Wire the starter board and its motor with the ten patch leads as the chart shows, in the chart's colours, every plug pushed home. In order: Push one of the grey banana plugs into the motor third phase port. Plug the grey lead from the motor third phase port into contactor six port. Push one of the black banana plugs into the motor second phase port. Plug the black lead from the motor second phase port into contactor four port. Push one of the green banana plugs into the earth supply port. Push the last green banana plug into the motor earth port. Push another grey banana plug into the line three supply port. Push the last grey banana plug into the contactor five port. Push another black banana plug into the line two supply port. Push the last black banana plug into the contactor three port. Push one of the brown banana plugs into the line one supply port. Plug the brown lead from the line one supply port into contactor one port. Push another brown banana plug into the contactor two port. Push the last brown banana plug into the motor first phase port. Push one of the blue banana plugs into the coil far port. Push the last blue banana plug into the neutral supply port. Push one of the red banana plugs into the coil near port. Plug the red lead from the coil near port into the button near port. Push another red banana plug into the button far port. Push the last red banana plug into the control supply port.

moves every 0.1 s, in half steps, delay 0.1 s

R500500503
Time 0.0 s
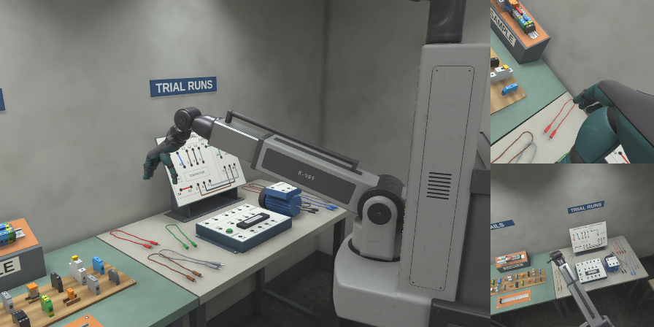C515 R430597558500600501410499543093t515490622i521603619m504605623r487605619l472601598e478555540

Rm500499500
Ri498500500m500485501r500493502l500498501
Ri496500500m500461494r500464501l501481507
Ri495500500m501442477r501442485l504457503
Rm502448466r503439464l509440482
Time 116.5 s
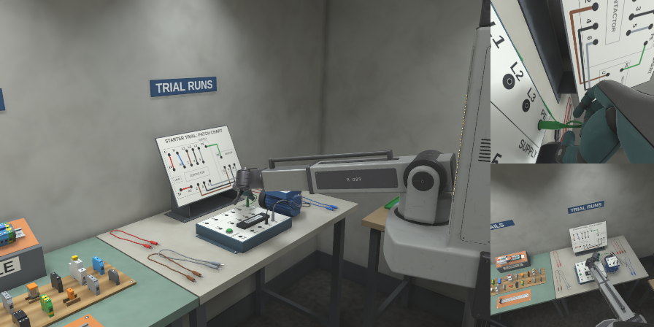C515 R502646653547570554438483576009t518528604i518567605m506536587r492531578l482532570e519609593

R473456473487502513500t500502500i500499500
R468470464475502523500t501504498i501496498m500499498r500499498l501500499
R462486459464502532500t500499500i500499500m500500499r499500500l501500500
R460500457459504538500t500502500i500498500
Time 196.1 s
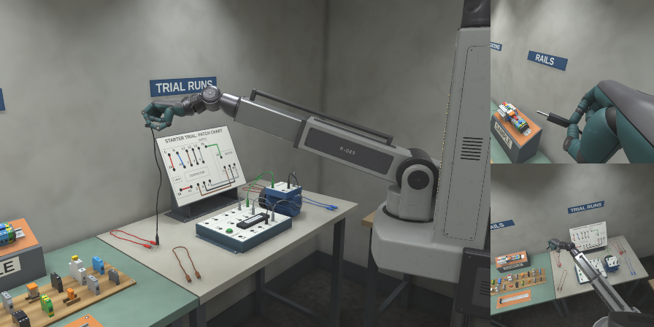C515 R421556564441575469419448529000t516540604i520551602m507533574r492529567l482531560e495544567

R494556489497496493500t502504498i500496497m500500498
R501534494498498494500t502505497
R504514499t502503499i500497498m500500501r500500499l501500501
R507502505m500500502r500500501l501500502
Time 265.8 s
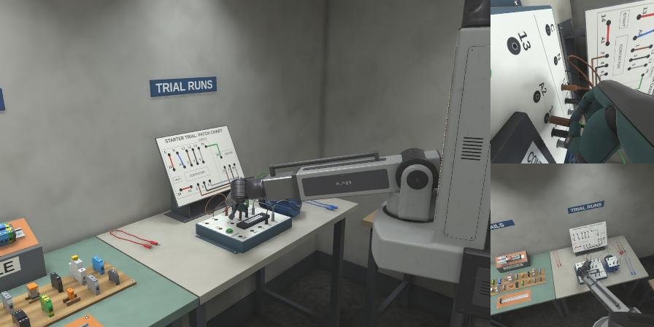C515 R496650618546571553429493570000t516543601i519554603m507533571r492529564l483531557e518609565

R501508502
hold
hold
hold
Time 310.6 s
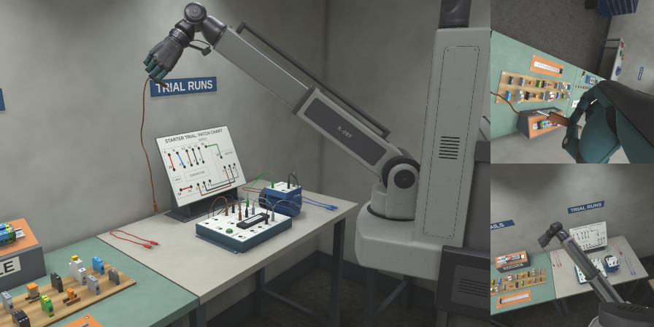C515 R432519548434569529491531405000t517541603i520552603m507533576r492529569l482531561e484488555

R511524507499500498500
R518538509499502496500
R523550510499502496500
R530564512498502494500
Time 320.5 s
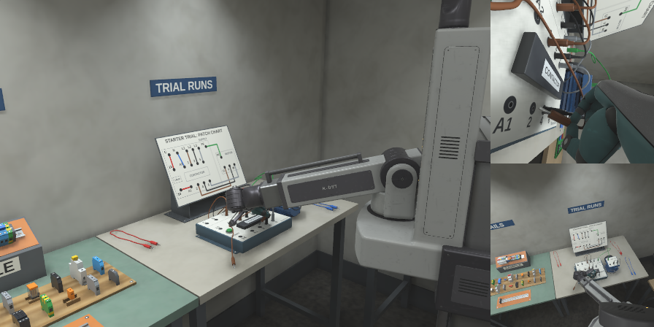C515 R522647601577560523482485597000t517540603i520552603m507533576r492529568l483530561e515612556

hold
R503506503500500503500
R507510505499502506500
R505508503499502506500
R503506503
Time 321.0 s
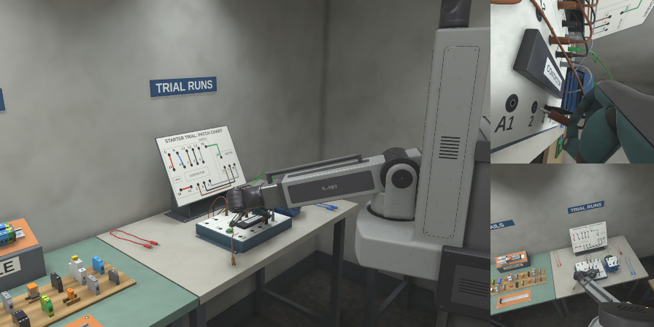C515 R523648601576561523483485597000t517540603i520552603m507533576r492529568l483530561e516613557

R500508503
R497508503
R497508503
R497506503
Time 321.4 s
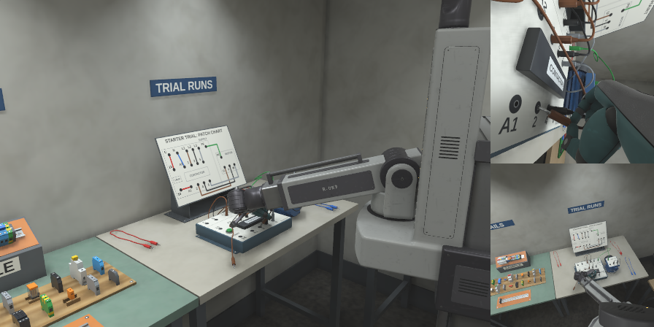C515 R523649601575562523484484597000t517540603i520552603m507533576r492529568l483530561e516614557

R493500501498500504500
R487496497498500507500
R485492497498500510500
R485492497498500510500
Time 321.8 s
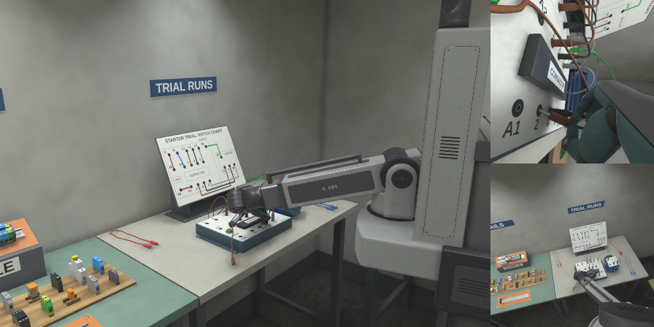C515 R522650601574563522484485597000t517540603i520552603m507533576r492529568l483530561e515613556

R483496498496500508500t501504499i501496497
R483500498496500508500t501503499
R482504497498500510500
R485506497498500510500t502504499i501495497m500500499r499500498l501501500
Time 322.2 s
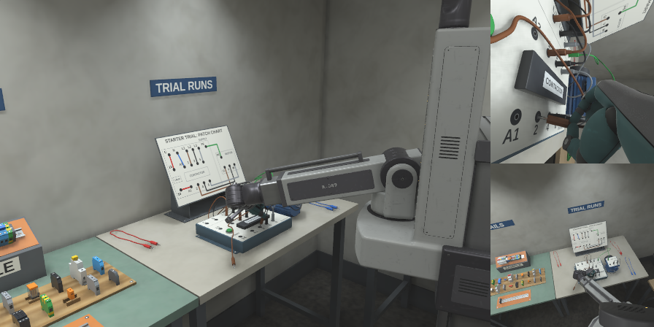C515 R519648600569569521485486598000t516540603i520552603m507533576r492529568l483530561e514610556

R492512499t502504498i501494496m500500498r499500497l501501499
R500516503t503505498m500499496r500500496l500500498
R505516503i501493495m500499496r500500496l500500498
R505514503t504505498m500499496r500500496l501500498
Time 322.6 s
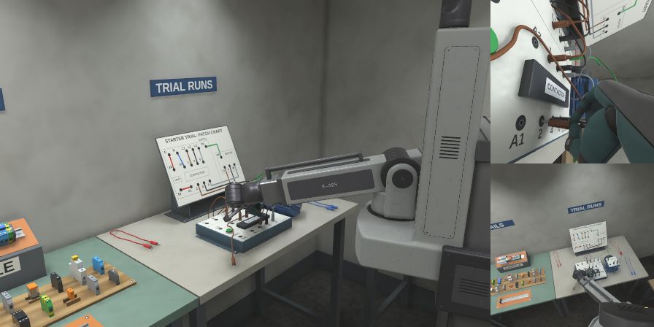C515 R517649600566572520486486598000t514541602i520553603m507533574r492529567l483531560e514609556

R498512501i501493495
R493512498m500500498
R493510498
R497510500
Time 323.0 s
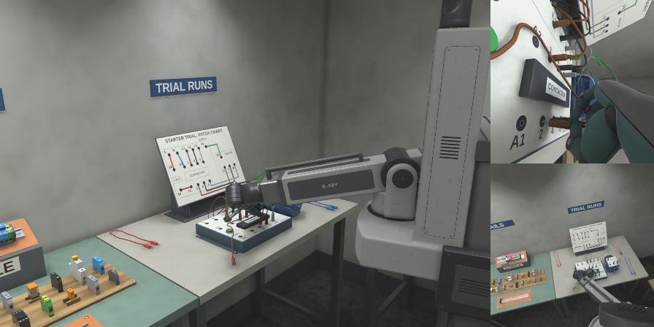C515 R517650600566572520486486598000t514542600i521552602m507532571r492529564l483531557e514610556

hold
hold
hold
R503512500t504506499i501491495m500500501
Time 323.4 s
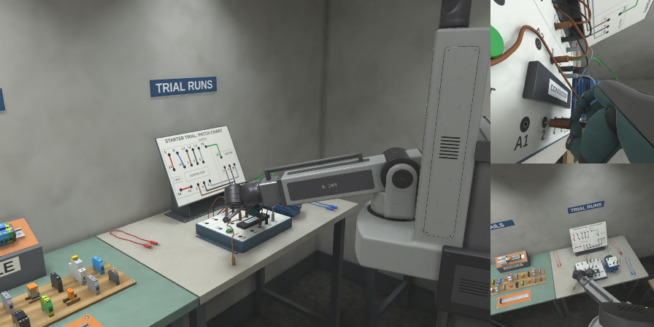C515 R516650600566572520486486598000t514543600i521553602m507532570r492529564l483531557e514610556

R504516499t505511495i502487490m500500502r499500500l501500502
R503522500t506514492i503484487m500500501r499500499l501500501
R503526500t506514492
R503528500t507514493m500500499l501500500
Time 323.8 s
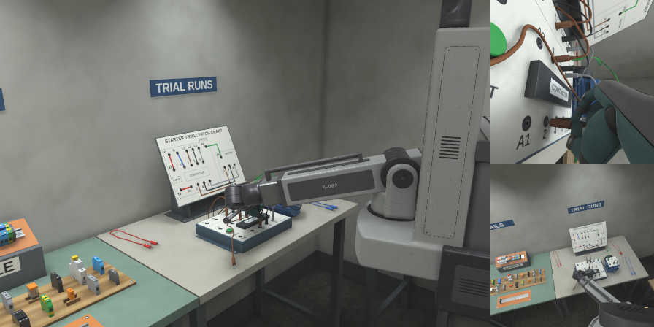C515 R516651599566572520485486598000t513544599i520552601m507532571r492529565l483531558e514611556

R504530502r500500498
R503528500
hold
R504526499
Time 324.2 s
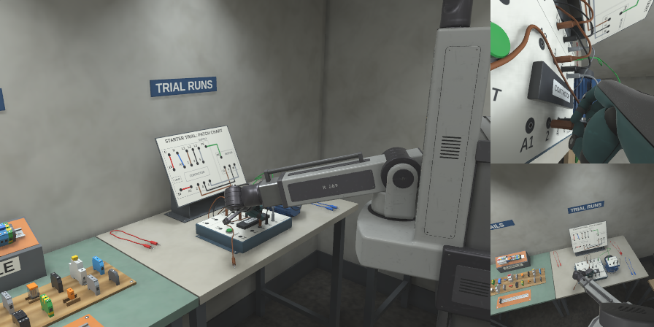C515 R516652600566573520486485598000t512545599i520552600m507532571r492529564l483531557e513612556

hold
Ri503484489m500500499
R506522501t508514493i504483488
R507522499t508514492
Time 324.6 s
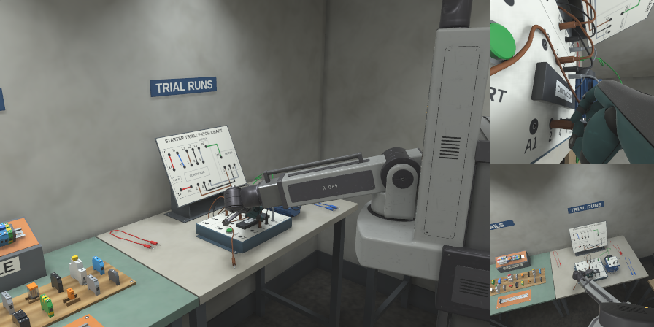C515 R516653599566573520486485598000t512545599i520552600m507532570r492529564l483531557e513612556

R507524499
hold
hold
R503508500t508512494i503485490m500500502r499500500l500500501
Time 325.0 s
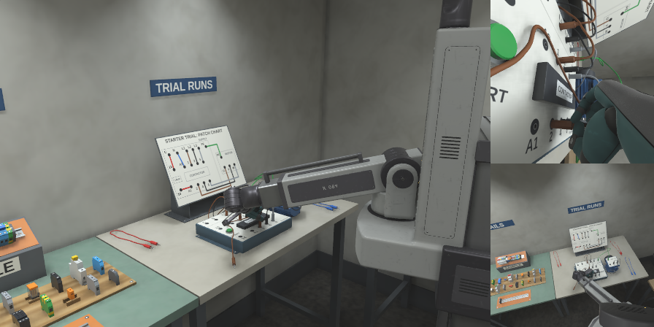C515 R516653599566573520486485598000t512545599i520552600m507532570r492529564l483530557e513613556

R500494503t506501501i501496498m500502505r500500504l501499504
R500494503t505489504i498510503m499503513r499501511l500501508
R501496502t504487503i498515504r500501508l500502512
Rt503484504i497514504m499503510
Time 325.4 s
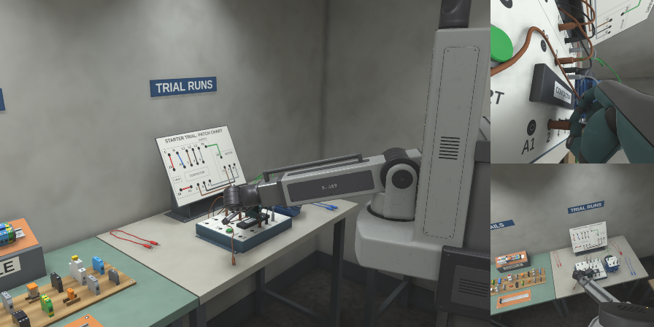C515 R515652600566572520486486598000t514543601i521553601m507534575r492529569l483530561e513611556

R500500503t503485505m500502508r500501503
R498500501t503488503m500503508r499501503
R497498503t502496501r499501503l500501502
R493490501t500503499m500502504
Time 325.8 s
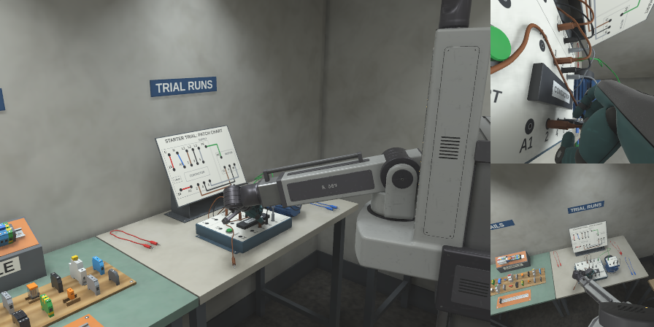C515 R516651599566572520485486598011t518525605i518566605m506536587r492531576l482532569e513611556

R492480499
R487472497
R482466497497498500500i500498499m500499498
R472462484493492501500t500504499i501496499m500498497
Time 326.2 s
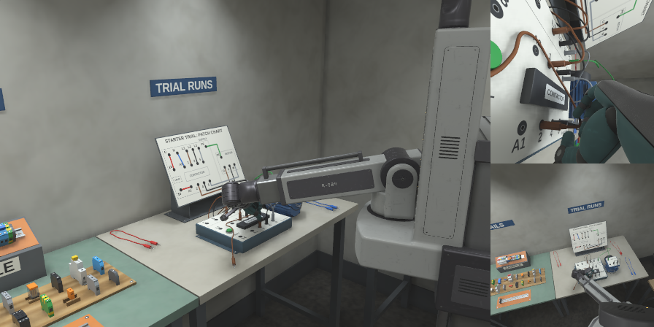C515 R514647599566572520485486598010t518527604i518567605m506538590r491531578l481532570e511608556

R464462468486484501500t500505499
R462476456474468503500i500497500m500499498
R467494452463456505500t500500499i500498499l501500500
R468504451457452507500t500506497i501492496m500499497r500499497l502499498
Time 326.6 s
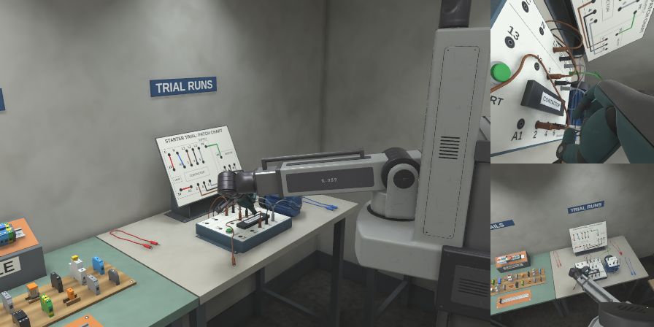C515 R506640592563575521473497596003t518532604i519563605m506536587r491531578l481532570e510598551

R467510452457450507500t500500501i499500500m500501500r501500500l501500500
R465514454457450507500t500502500i500498499m500500499r500500499
R465514454454450506500t499498502i499504502m500501501r500501501
R468516454454450506500
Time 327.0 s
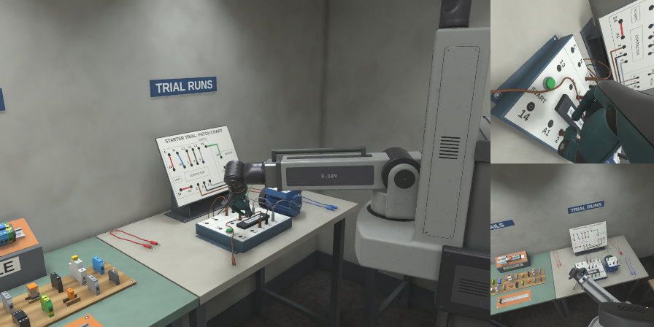C515 R499642581553583517440523577000t518534603i519560603m506536586r492531577l482532570e516591549

R471518454455450508500t500499501
R476522455455450508500
R479524455454450506500
R484530454454452506500
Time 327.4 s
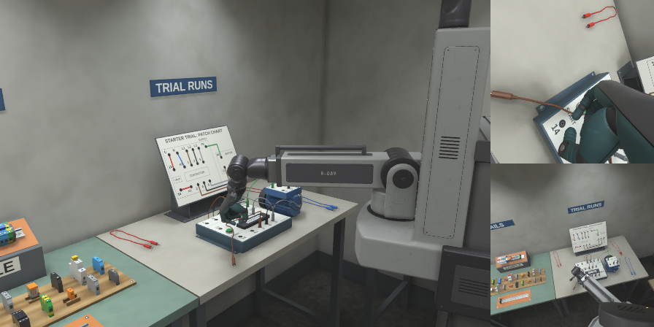C515 R493646571545589508417539539001t518533604i518562604m506537586r492532578l482532570e519589554

R488536456459456507500
R498544468473472504500
R503546482487488503500
R504532492494496502500
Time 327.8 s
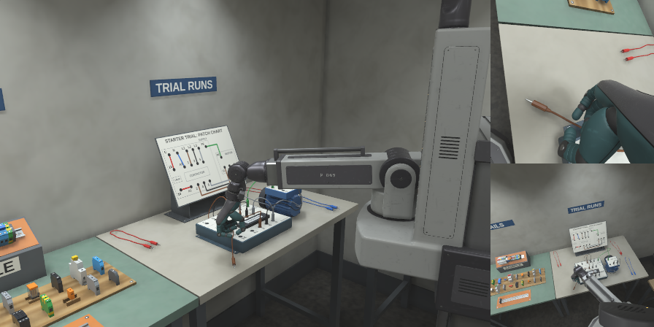C515 R490653561542591497409542501001t518533604i518562604m506537586r492532578l482532570e519594559

hold
hold
hold
R496510495502502499500
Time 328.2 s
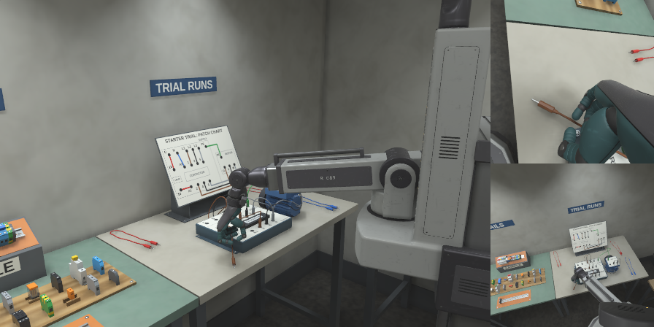C515 R491657560541591495409541498001t518533604i518562604m506537586r492532578l482532570e519598559

R493522488
R489526483503502500500
R489524483
R490524485
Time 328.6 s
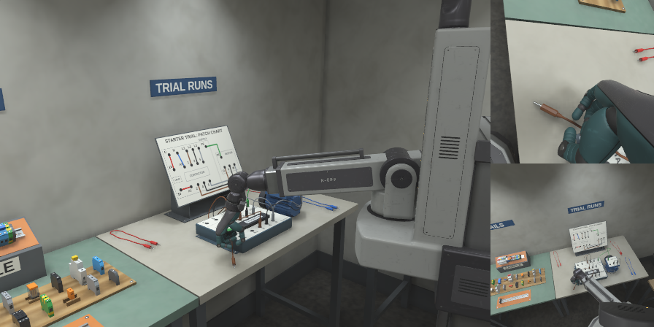C515 R489661557541591496409541500001t518533604i518562604m506537586r492532578l482532570e518601556

R490524485500502500500
R495524491
R503524497
R505520503
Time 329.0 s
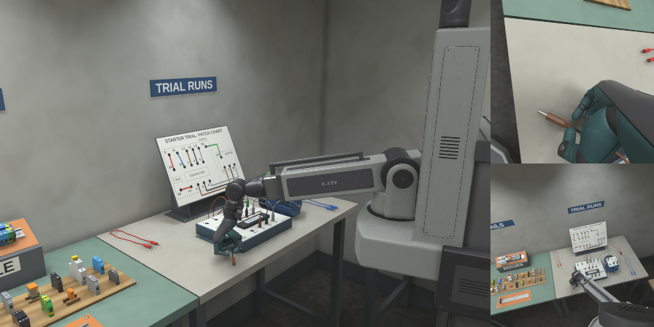C515 R488666554541591496409541501001t518533604i518562604m506537586r492532578l482532570e517605553

R505514506
R505512506
R504510505
hold
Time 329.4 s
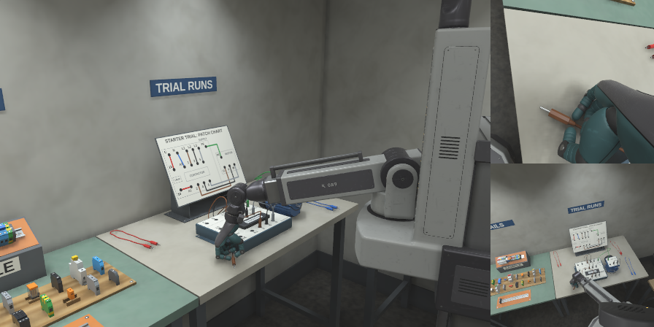C515 R489670554541591496409541501001t518533604i518562604m506537586r492532578l482532570e518608554

hold
Rt500502500i500499500
Rt500505500i501496500
hold
Ri501496499
